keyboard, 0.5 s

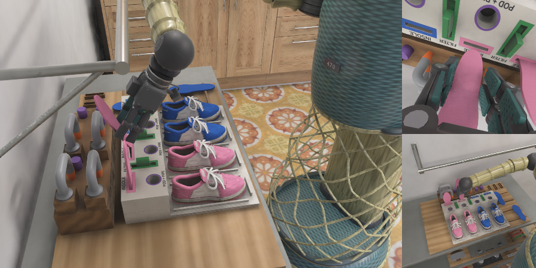R -185 546 708, -55 83 -9, 17 1 -99, 45. Base. Camera 721, 0 63 78, 100 0 0

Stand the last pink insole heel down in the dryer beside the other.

> f6 s2 e1 j1 x4
